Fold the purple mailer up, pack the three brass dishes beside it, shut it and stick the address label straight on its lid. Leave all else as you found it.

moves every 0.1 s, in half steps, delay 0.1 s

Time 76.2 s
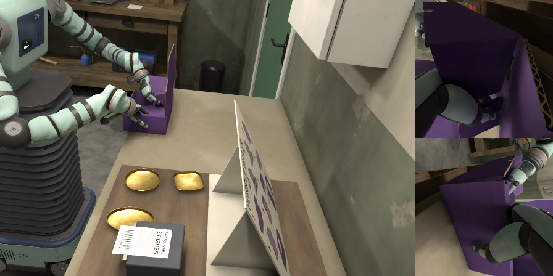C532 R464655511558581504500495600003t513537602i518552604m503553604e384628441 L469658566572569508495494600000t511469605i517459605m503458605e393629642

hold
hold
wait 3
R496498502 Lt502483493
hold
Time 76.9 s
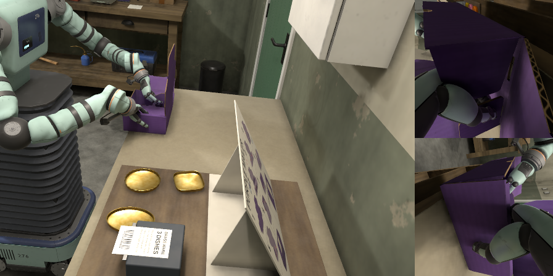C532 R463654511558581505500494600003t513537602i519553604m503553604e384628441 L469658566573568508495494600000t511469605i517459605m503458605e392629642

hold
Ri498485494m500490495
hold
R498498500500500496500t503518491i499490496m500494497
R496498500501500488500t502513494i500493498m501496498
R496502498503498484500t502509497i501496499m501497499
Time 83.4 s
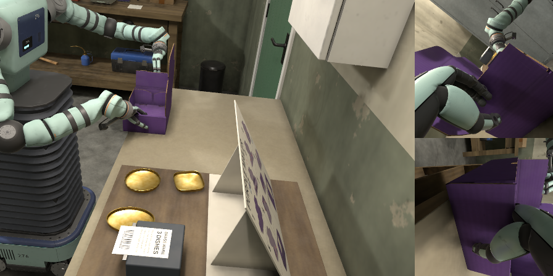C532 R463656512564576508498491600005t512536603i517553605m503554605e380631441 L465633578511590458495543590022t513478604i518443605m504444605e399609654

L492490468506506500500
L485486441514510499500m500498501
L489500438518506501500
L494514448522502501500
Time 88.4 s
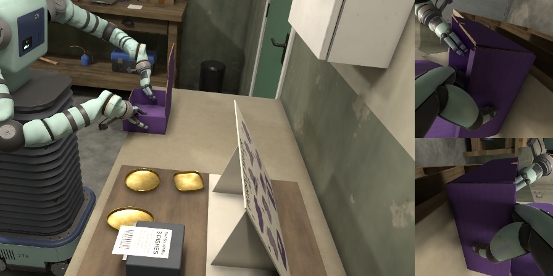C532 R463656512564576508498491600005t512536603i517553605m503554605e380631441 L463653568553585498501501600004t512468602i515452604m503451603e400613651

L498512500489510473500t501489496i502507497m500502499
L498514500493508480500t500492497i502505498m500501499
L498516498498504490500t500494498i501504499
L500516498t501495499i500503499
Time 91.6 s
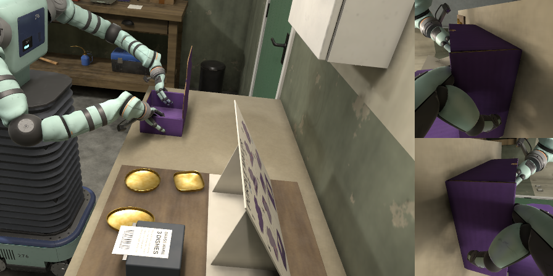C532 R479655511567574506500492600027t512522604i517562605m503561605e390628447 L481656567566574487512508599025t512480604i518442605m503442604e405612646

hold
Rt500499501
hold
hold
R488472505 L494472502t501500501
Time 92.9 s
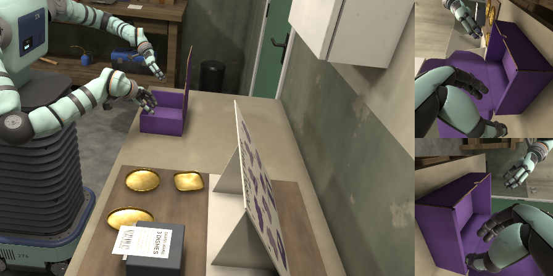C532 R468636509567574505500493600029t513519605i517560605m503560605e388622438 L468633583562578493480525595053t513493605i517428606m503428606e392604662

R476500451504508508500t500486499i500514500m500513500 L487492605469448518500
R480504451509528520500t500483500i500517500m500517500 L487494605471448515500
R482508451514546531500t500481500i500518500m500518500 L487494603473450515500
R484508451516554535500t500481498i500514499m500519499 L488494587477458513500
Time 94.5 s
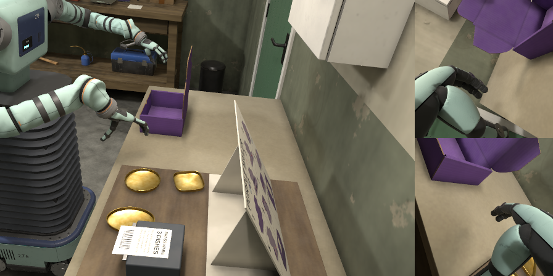C532 R452643470500600500589500545081t512473593i517605593m503606594e371613421 L463631617549587497428542555056t513495605i517427606m503427605e365605673

hold
B501499500
B505493500
B512481500
R502502494 B520468500
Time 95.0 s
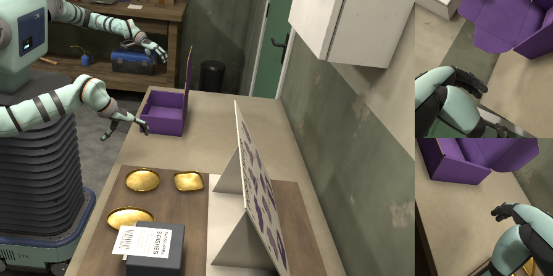C532 R453643470500600500589500545081t512472593i517605593m503606594e372613420 L463631616549587497428543555056t513495605i517427606m503427605e366605672

B527459501
B529456501
B528457500
B525463500
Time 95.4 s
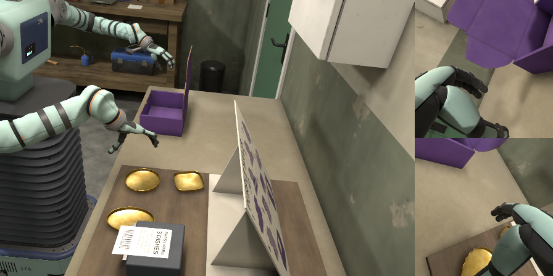C532 R463644452500600500589500545081t512472593i517605593m503606594e382613403 L474631598549587497428542555056t513495605i517427606m503427605e376605655

B518473501
B509485500
hold
hold
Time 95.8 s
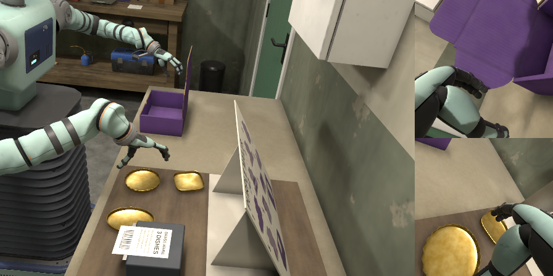C532 R471644439500600501589500546081t512472593i517605593m503606594e389613390 L482631585549587498428542555056t513495605i517427606m503427605e382605642

hold
hold
hold
hold
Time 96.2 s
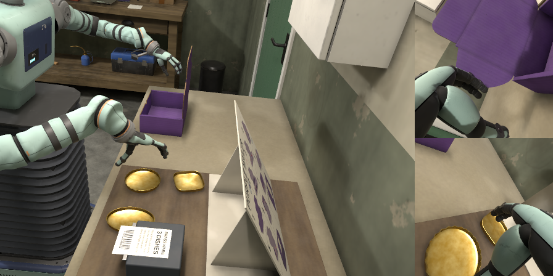C532 R470643440500600500589500546081t512472593i517606593m503606594e389613390 L481631586549587497428543555056t513495605i517427606m503427605e383605642

hold
hold
hold
R498500500
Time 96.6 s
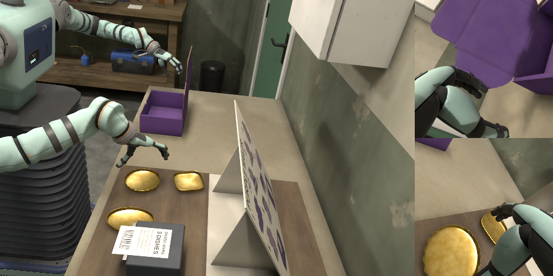C532 R470643440500600500589500546081t512472593i517606593m503606594e389613390 L481631586549587497428542555056t513495605i517427606m503427605e383605642

R500514500
R500532500502500498500
R498550502502500496500
R498560502
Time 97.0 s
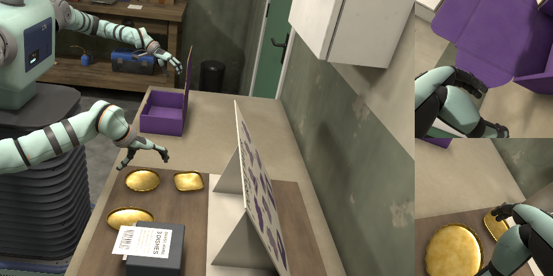C532 R471649440501600501589499546081t512472593i517606593m503606594e387617392 L481631586549587497428542555056t513495605i517427606m503427605e383605642

R498552502
R496538500
R498518500
hold
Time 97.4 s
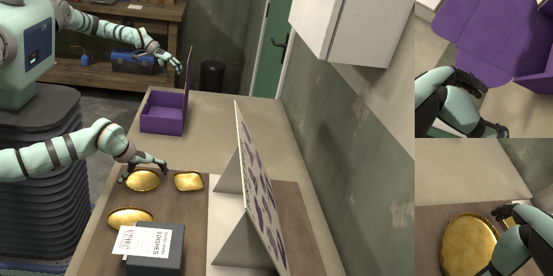C532 R471659440501600501589498546081t512472593i517606593m503606594e385621394 L481631586549587497428542555056t513495605i517427606m503427605e383605642

hold
Rt500502502i500498502m500498502
Rt500504504i500496504m500495504
Ri500495504
Rt500504502i500494504m500495503
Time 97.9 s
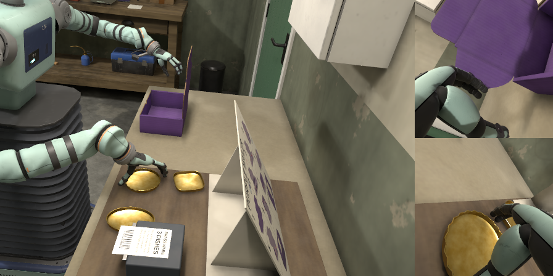C532 R471660440502600501589498545081t512476596i517603596m503602598e385621394 L481631586549587497428542555056t513495605i517427606m503427605e383605642

Rt500503501i500492504m500495503
Rt500502501i500493504m500495503
Rt500502501m500496503
Rt500502502i500497503m500496503
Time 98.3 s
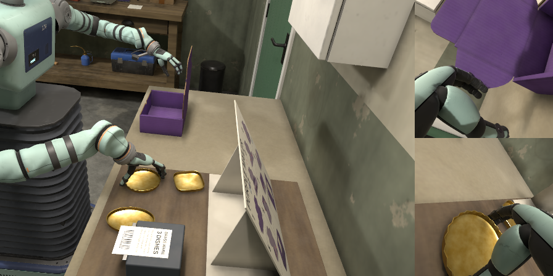C532 R471660440502600501589498545081t513479597i517595601m503597601e385621394 L481631586549587497428542555056t513495605i517427606m503427605e383605642

Rt500503502i500501499m500495503
Rt500504502m500495503
Rt500499499m500494503
Rm500494502
R498500498500500500500i501501499m500493502
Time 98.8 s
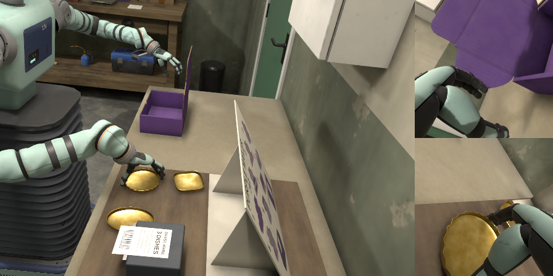C532 R471659440502600501589498545081t513480598i517596601m503594604e385621394 L481631586549587497428542555056t513495605i517427606m503427605e383605642

Rm500492501
Rm500493501
Ri500502498
Ri500502498
Ri500502498
Ri500502498
Rt500503501i500494502m500499500
Rt500506503i500490504m500498501
hold
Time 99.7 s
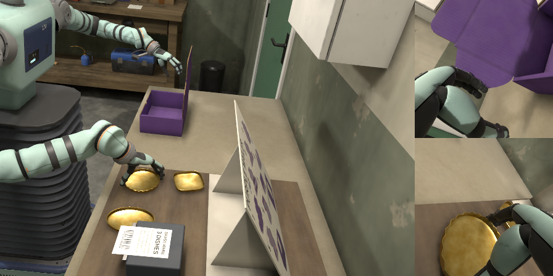C532 R471659440503600501589497545081t513479597i518593602m504592604e385622394 L481631586549587497428542555056t513495605i517427606m503427605e383605642

Rm500497501
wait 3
R496500498
R496494498
R498482500
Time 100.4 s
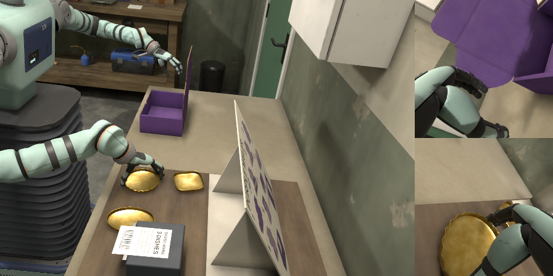C532 R471659440502600501589497545081t513480598i518593603m504591605e385621394 L481631586549587497428542555056t513495605i517427606m503427605e383605642

R498458500
R498442500t500505502m500497500
R498460500t500508503i500492502m500495501e510486494
R498484500t500509503i500492502m500495501e504500502
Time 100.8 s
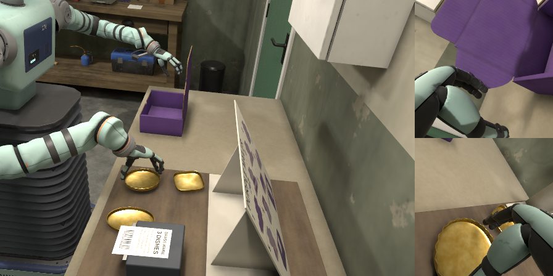C532 R471652440502600501589498545081t513484600i518586605m504589605e387617392 L481631586549587497428542555056t513495605i517427606m503427605e383605642

Rt500500501i500501499m500497500
Rt500501502i500500499m500496500
Rt500501501m500496499
Rt500504502i500497499m500495500
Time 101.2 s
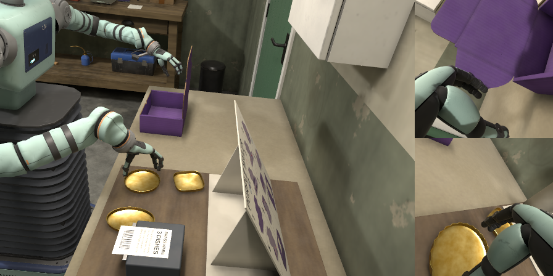C532 R471650440502600501589498545081t513487602i518582606m504584605e387617392 L481631586549587497428542555056t513495605i517427606m503427605e383605642

Rt500506502i500496500m500495500
Rt500507502i500496500m500495501
Rt500505501i500495500m500495500
Rt500497499i500510499m500511500
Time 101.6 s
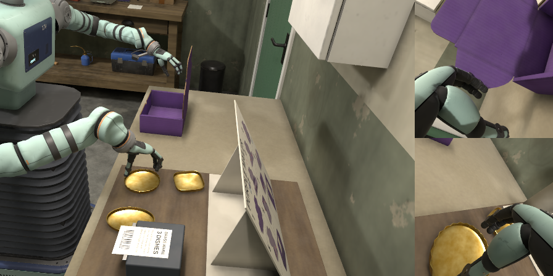C532 R471650440502600501589498545072t513493604i518578605m504578605e387617392 L481631586549587497428542555056t513495605i517427606m503427605e383605642

Rt500489496i500517496m500518497
Rt500484493i500522492m500519495
Rt502482490i500519489m500519490
Rt501486491i500514491m500514491
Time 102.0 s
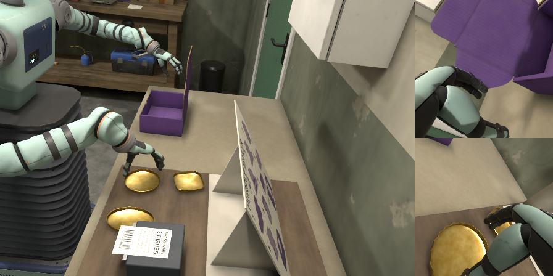C532 R471650440502600501589498545081t513487602i518591602m504592604e387617392 L481631586549587497428542555056t513495605i517427606m503427605e383605642

Rt499492494
Rt499496497
Rt499499499
R498484500
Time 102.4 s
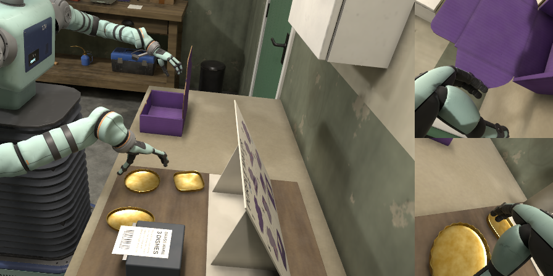C532 R471650440502600501589498545081t513474594i518605594m504606595e387617392 L481631586549587497428542555056t513495605i517427606m503427605e383605642

R498462498498500502500
R498460498498500504500
R498478500
hold
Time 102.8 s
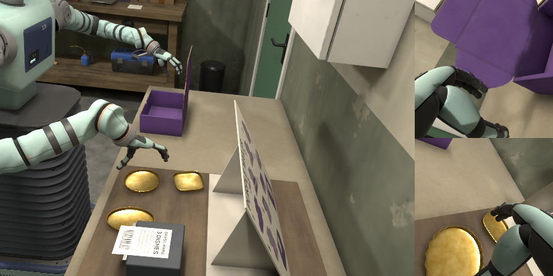C532 R471645440500600500589500545081t513473593i518605594m504606595e389613390 L481631586549587497428542555056t513495605i517427606m503427605e383605642

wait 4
R498496498
hold
hold
hold
R498514498t500502501i500499500m500499500
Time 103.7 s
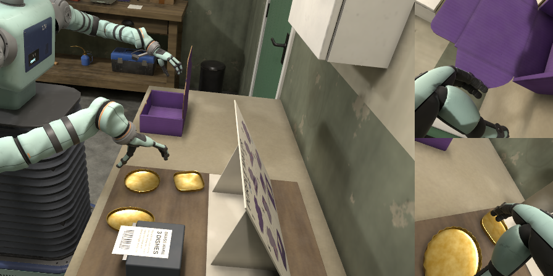C532 R471644440500600500589500545081t513473593i518605594m504606595e389613390 L481631586549587497428542555056t513495605i517427606m503427605e383605642

R498532496500500498500t500505503i500497502m500498501
R498548496502500496500t500501501i500499501m500499501
R498558496t500503502i500498501m500499501
R498550498t500498499i500501500m500501500
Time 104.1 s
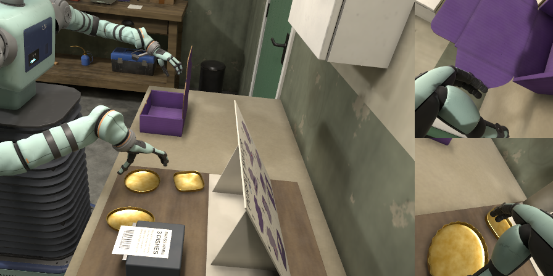C532 R471651439501600501589499545081t513476595i518603595m504605595e387617392 L481631586549587497428542555056t513495605i517427606m503427605e383605642

R498536500
R498516500
R498502500
hold
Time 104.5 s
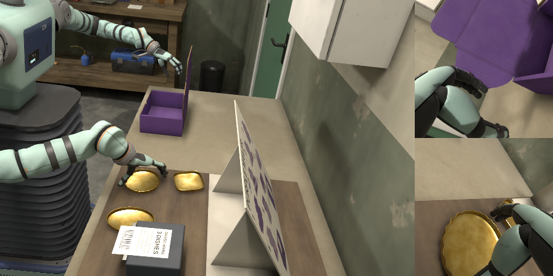C532 R471660439502600501589498545081t513474594i518604595m504606595e385621394 L481631586549587497428542555056t513495605i517427606m503427605e383605642

hold
Rt500503502i500496503m500497502
Rt500505503i500494504m500495503
Ri500493504m500495503
Rt500503502i500493504m500495503
Ri500495503m500496503
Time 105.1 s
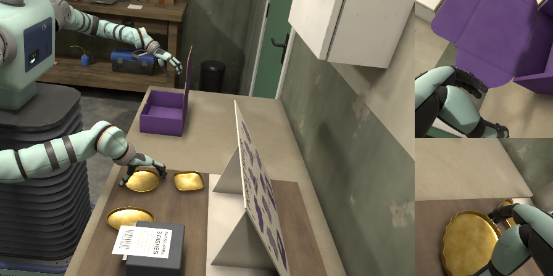C532 R471660439502600501589498545081t513478597i518598599m504601598e385621394 L481631586549587497428542555056t513495605i517427606m503427605e383605642

Rt500501501i500496503m500496503
Rt500502501i500496502m500496503
Rt500503502i500501500m500495503
Rt500504502i500501499m500495503
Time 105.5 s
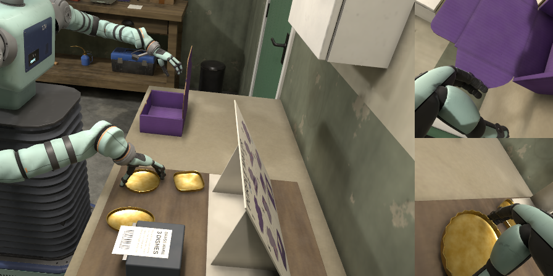C532 R471659439502600501589498545081t513480598i518595601m504597601e385621394 L481631586549587497428542555056t513495605i517427606m503427605e383605642

Rt500499500m500495503
Rt500498499m500495502
Rt500503501i500496502m500498500
Rt500511504i500491504m500496500
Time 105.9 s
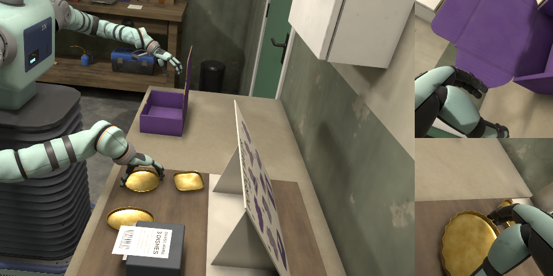C532 R471659439502600501589498545081t513480598i518596600m504594604e385621394 L481631586549587497428542555056t513495605i517427606m503427605e383605642

Rt500518506i500487505m500493501
Rt500518505i500487504m500492501
Rt500518505i500487504m500492502
hold
hold
Ri499487504m500492501
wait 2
R498492500
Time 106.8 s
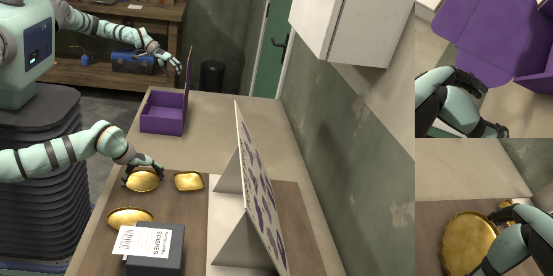C532 R471659439502600501589498545081t513484600i518594602m504593604e385621394 L481631586549587497428542555056t513495605i517427606m503427605e383605642

R498482500e500500500
R498458500
R498442500
R498458500
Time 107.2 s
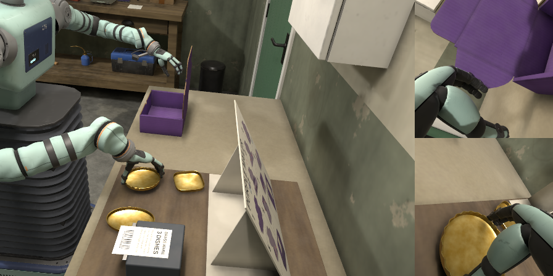C532 R471653439502600501589498545081t513484601i517594602m503593604e386618392 L481631586549587497428542555056t513495605i517427606m503427605e383605642

R498482500
hold
Rt500516504i500486504m500490502
R498496504
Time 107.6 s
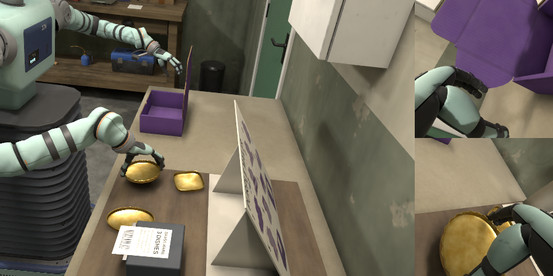C532 R471650439502600501589498545081t513484601i518594602m503593604e386617392 L481631586549587497428542555056t513495605i517427606m503427605e383605642

R497488530500498500500
R495480564500494500500
R492470598500486498500
R493464620500476498500e566514543
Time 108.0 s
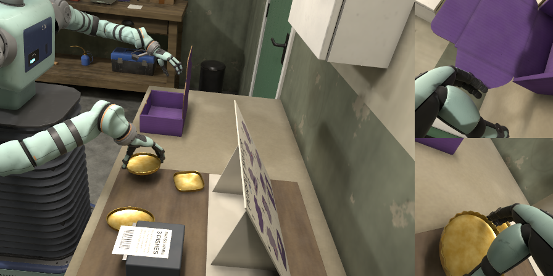C532 R470648449502600501588498548081t513484601i518594602m503592604e390617393 L481631586549587497428542555056t513495605i517427606m503427605e383605642

R492460631502472500500e577512555
R492460633502472500500e583504560
R492460631500472500500t499515504e583498568
R492462631500470500500e582494578
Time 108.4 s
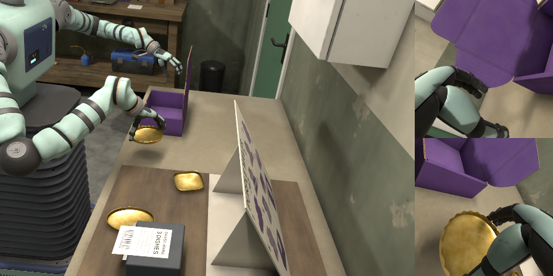C532 R469639481502600501574498567081t513484601i518594602m503592604e411619408 L481631586549587497428542555056t513495605i517427606m503427605e383605642

R498466632502470500500e576492589
R506472634502474500500e571490599
R516482631502480500500e561490609
R526492631502488500500
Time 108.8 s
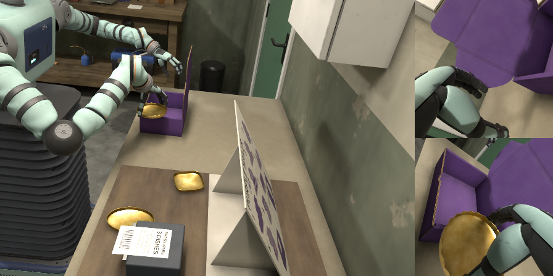C532 R470634511501600501559499580081t513483600i518593602m503592604e427616430 L481631586549587497428542555056t513495605i517427606m503427605e383605642

R532504629
R533524619
R524564587
R514598553e490520545
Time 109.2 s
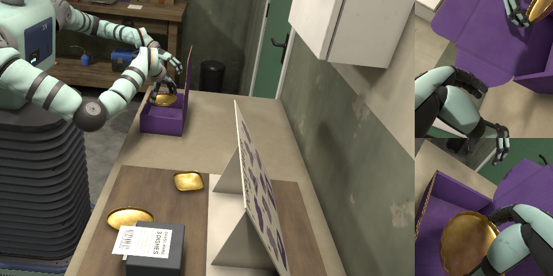C532 R477641537501600501558499582081t513483600i518593602m503592604e432615453 L481631586549587497428542555056t513495605i517427606m503427605e383605642

R507596522e487520519
R502574500
R500550494
R498530496
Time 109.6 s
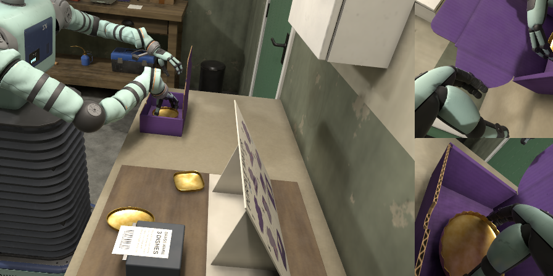C532 R478658540501600501558498582081t513483600i518593602m503592604e429620456 L481631586549587497428542555056t513495605i517427606m503427605e383605642

R498514498t498515503m501491501
R500508498
hold
Rt498511503i499490503m500493501
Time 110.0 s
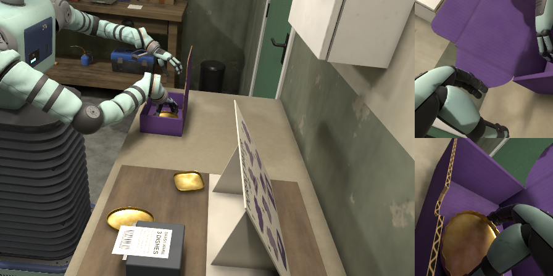C532 R478661540501600501558498582081t513484601i518594602m504592604e428621456 L481631586549587497428542555056t513495605i517427606m503427605e383605642

Rt499503501i500496501m500497500
Rt500499500i499500500m499500500
Rt500499499i500501499m500501499
Rt500498499i500502499m500502499
Rt499498498m500502498
Rt500495497i500505496m500507495
Rt500492494i500508494m500510493
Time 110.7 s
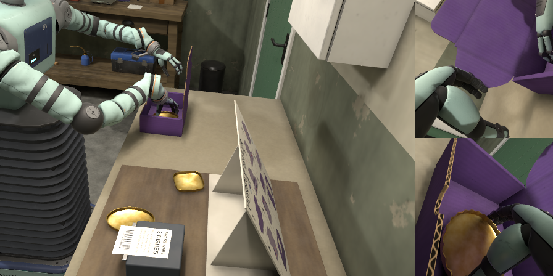C532 R478661540501600501558498581081t513481599i518596600m504595603e428621456 L481631586549587497428542555056t513495605i517427606m503427605e383605642

Rt498494496i500507495
Rt500497498m500505497
Rm500501499
hold
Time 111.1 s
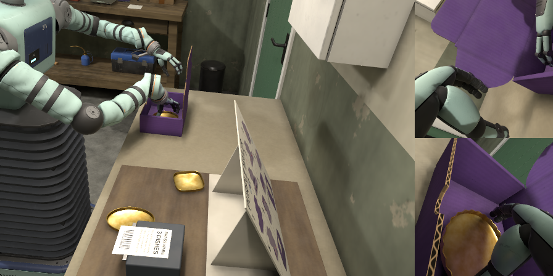C532 R478661540501600502558498582081t513474595i518604595m504604596e428621456 L481631586549587497428542555056t513495605i517427606m503427605e383605642

hold
hold
hold
R498496496
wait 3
R498464498
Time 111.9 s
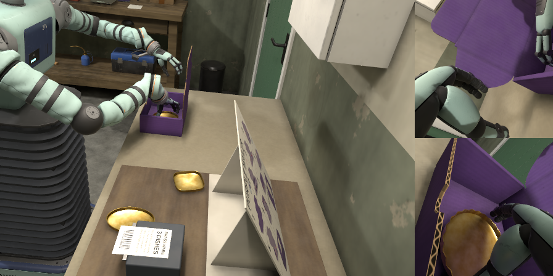C532 R478661540501600502558498582081t513474595i518604595m504604596e428621456 L481631586549587497428542555056t513495605i517427606m503427605e383605642

R496426494500498500500
R487398477500486500500
R474388453500470500500
R458416416498458502500
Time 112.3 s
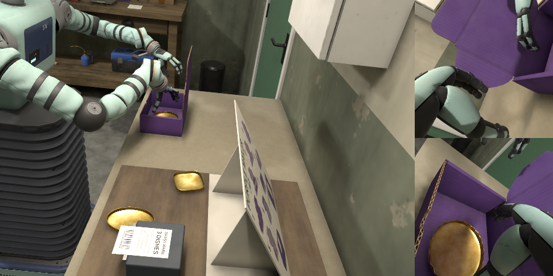C532 R477644536502600502552498586081t513474595i518604595m504604596e431616452 L481631586549587497428542555056t513495605i517427606m503427605e383605642

R447452390498454502500
R451476400500464502500
R463488426498480502500
R480494461498492502500
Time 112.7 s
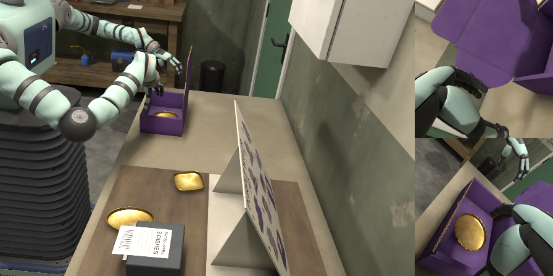C532 R467635516501600502526498597081t513474595i518604595m504604596e430612432 L481631586549587497428542555056t513495605i517427606m503427605e383605642

R493498488
hold
hold
hold
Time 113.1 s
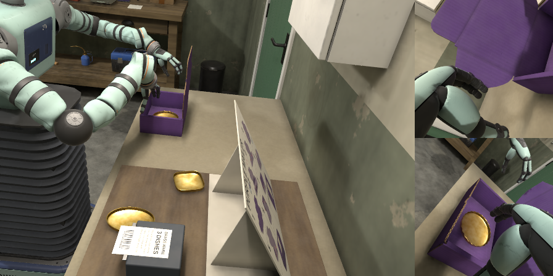C532 R466634513500600501524499597081t513474595i518604595m504604596e429611428 L481631586549587497428542555056t513495605i517427606m503427605e383605642

R496498496
B501499505
B504495518
B508491535
